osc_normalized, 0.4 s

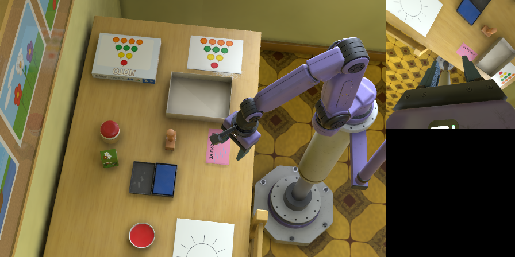R 348 201 277, 12 4 -99, 73 -68 6, 55. Camera 435 862 1749, 2 -43 -90, -99 -10 3

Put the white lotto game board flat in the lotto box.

[0.109, -0.142, -0.152, 0.198, 0.213, -0.323, 0.14]
